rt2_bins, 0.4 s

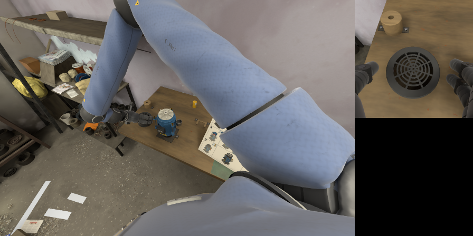R 745 13 69, 49 -47 -73, -69 -72 0, 127, tips 0 -76 177, 15 74 178, -15 74 178. Base. Head -20 49. Camera 131 -28 709, 61 -22 -76, -34 -94 0

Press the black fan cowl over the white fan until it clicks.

0 131 124 106 128 129 129 41 128 128 128 128 128 128 128 128 128 128 128 128 128 128
